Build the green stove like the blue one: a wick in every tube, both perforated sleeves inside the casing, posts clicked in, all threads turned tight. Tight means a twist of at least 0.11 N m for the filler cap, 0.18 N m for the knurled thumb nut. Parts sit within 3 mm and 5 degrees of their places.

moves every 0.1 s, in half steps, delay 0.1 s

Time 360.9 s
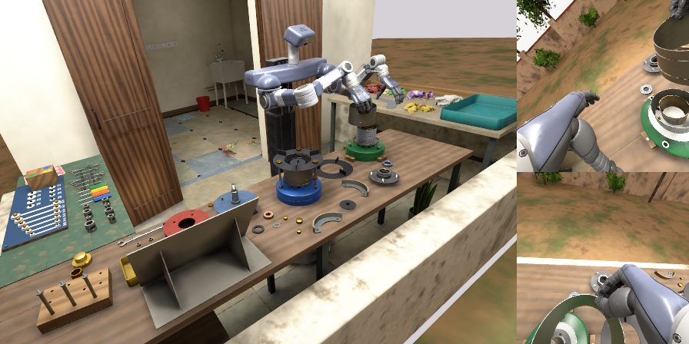C527 R634613619538590522522514404000t517541623i521551625m505550625r487545621l472548609e552579586 L677617670500600500452500588096t515525616i522381617m504380618r488380613l472384593e650618748

R560536570505488497500e560526545
R551530559505490497500e551534541
R536522545502492499500
R519510524
R504500507502498499500
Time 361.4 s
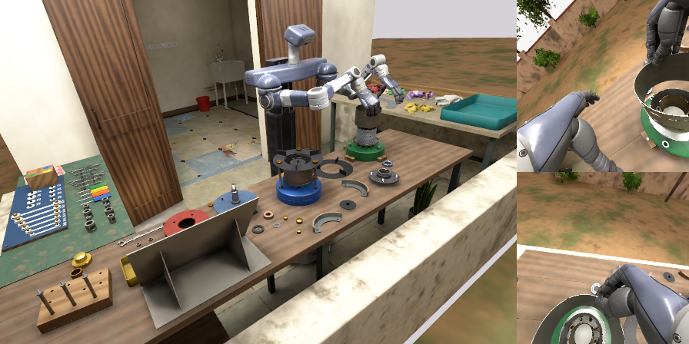C527 R648622635536589527531516406000t517541623i521551625m505550625r487545621l472548609e564585595 L677617670500600500452500588096t515525616i522381617m504380618r488380613l472384593e650618748

hold
hold
hold
hold
hold
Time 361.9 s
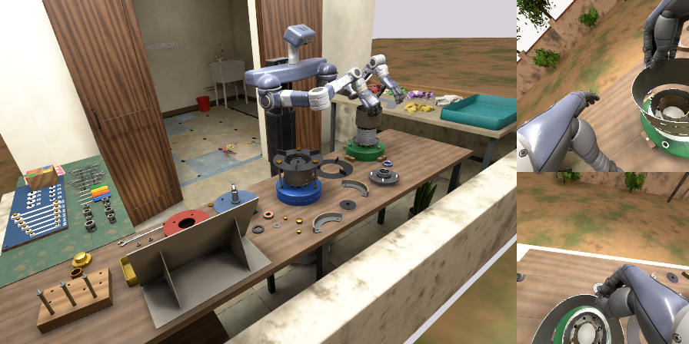C527 R649622635536589528532517407000t517541623i521551625m505550625r487545621l472548609e564585595 L677617670500600500452500588096t515525616i522381617m504380618r488380613l472384593e650618748

hold
R494496500
R492496498
hold
hold
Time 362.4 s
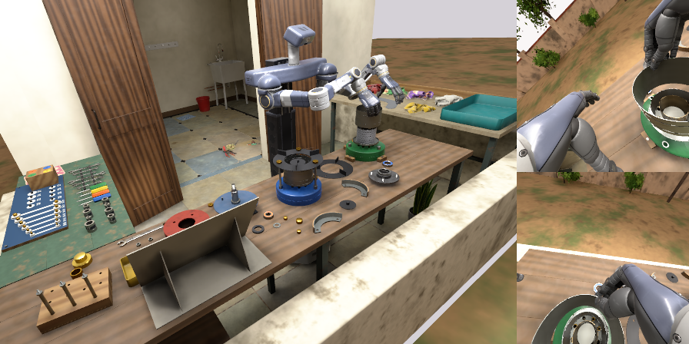C527 R648621635536589528532517407000t517541623i521551625m505550625r487545621l472548609e563585595 L677617670500600500452500588096t515525616i522381617m504380618r488380613l472384593e650618748

hold
R493518502496500501500
R489540501491500502500
R492556500494500500500
R496558501e502526501
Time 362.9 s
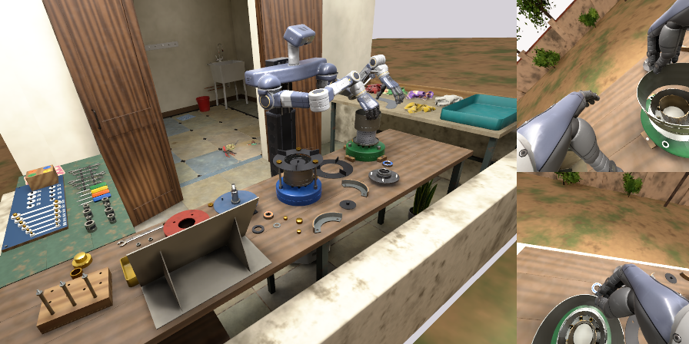C527 R648629635536590524532512406000t517541623i521551625m505550625r487545621l472548609e564589595 L677617670500600500452500588096t515525616i522381617m504380618r488380613l472384593e650618748

R496554499e499520498
R496544499
R496538501
R496532501
R496518501
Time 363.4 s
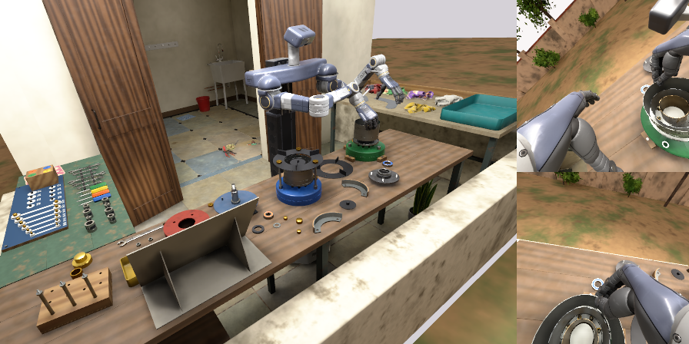C527 R647642635536590524532512406000t517541623i521551625m505550625r487545621l472548609e563594594 L677617670500600500452500588096t515525616i522381617m504380618r488380613l472384593e650618748

hold
R498498501
hold
hold
hold
R498504501
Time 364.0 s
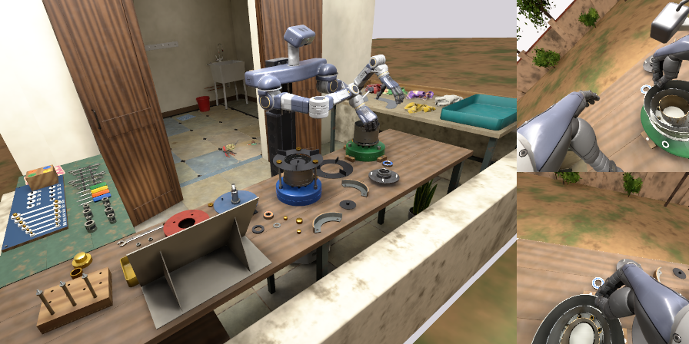C527 R647643635536590524532512406000t517541623i521551625m505550625r487545621l472548609e563595595 L677617670500600500452500588096t515525616i522381617m504380618r488380613l472384593e650618748

R499510502502500499500
R499514502
R498514501501500498500
R496508501
hold
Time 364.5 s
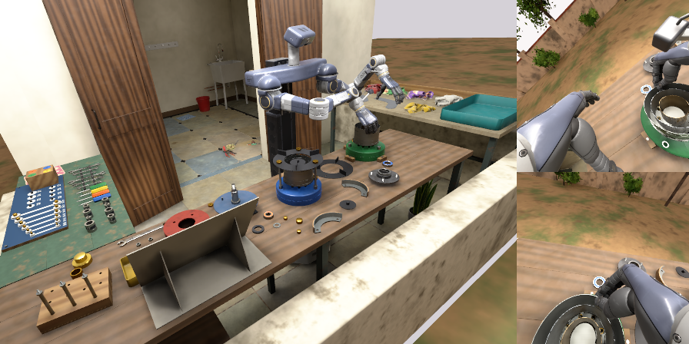C527 R648646635537590524532512406000t517541623i521551625m505550625r487545621l472548609e563597595 L677617670500600500452500588096t515525616i522381617m504380618r488380613l472384593e650618748

hold
hold
Rt498509497i499495497m500516503r497518505l499511500
Rt499500500i499512502m501514501r498519505
Rt500499500i499512501m501514500r498519504l500512500
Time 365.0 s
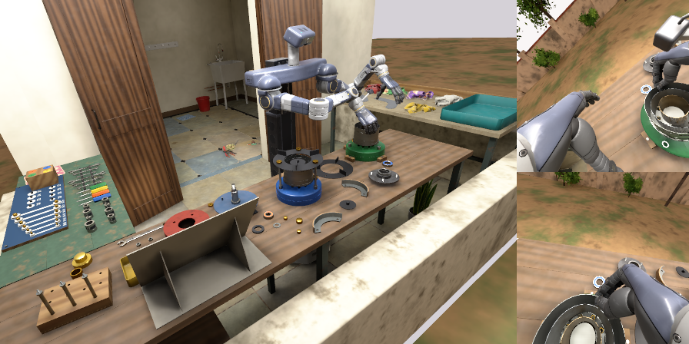C527 R648646635537590524532512406002t517540623i521554626m505560626r485558625l471557609e563597595 L677617670500600500452500588096t515525616i522381617m504380618r488380613l472384593e650618748

Rt500500499i499512501m500508501r499506501l501511500
Ri501506500m499501501r499498500
R498500499t500502500i501500500m499497501r500495499
Ri501496500
hold
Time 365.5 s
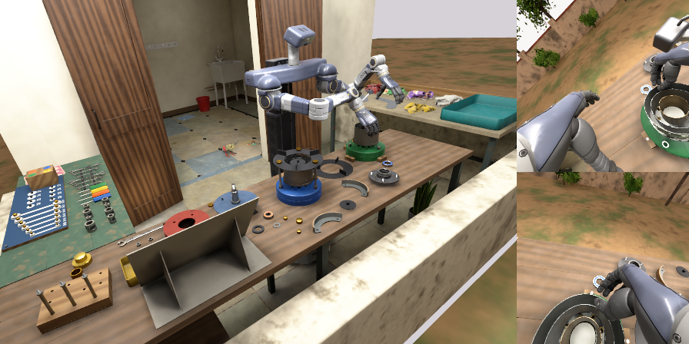C527 R648647635537590525532513406010t517539624i521563627m504563627r484562625l472567609e563598595 L677617670500600500452500588096t515525616i522381617m504380618r488380613l472384593e650618748

hold
hold
R498484499
R498468499e502476501
R498456501t500502499e502470501
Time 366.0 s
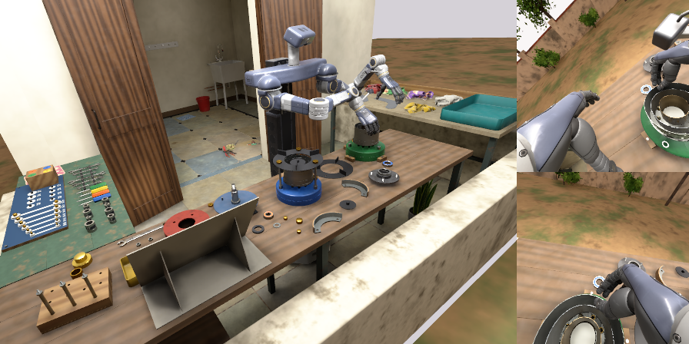C527 R648644635537590525532512406008t517539624i521561627m504563627r485561625l472567609e563595594 L677617670500600500452500588096t515525616i522381617m504380618r488380613l472384593e650618748

R492456500
R472456488498498501500i500501500m500501500r501502498
R451456474497496503500i500502499m500501499r502503498
R429460463495496505500i500503499m500501499r502503498
R414470456495494505500m500501499e439478451
